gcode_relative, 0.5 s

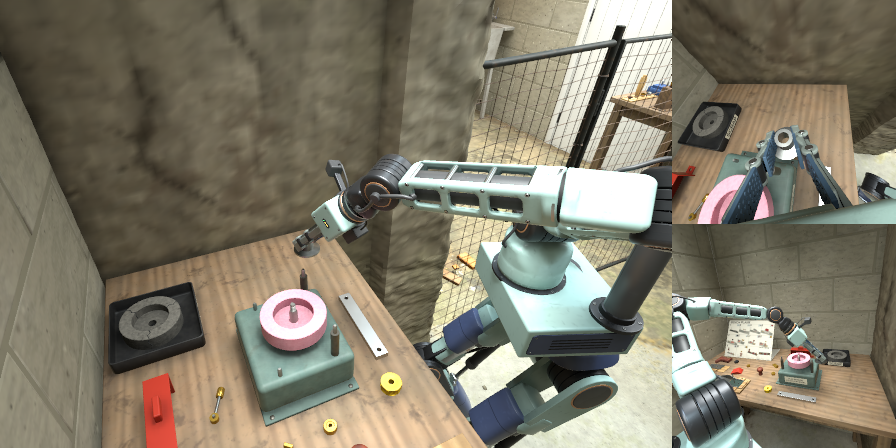R 505 -26 1016, 47 -48 -74, -72 -69 -1, 26. Base. Camera 474 648 1527, -3 -82 -58, -100 4 0

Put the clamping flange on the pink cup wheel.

G91 G1 X17.6 Y126.5 Z25.7 A0.0 B0.3 C14.3 S15.0
